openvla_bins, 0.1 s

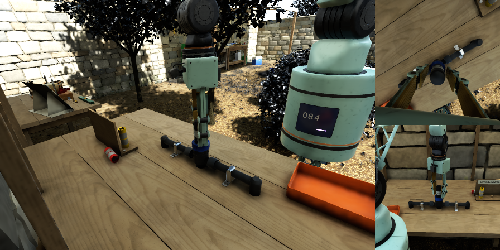R 42 28 617, 5 91 42, -14 -41 90, 63. Camera 411, -5 -91 -42

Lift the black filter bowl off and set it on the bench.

128 122 125 128 128 128 81
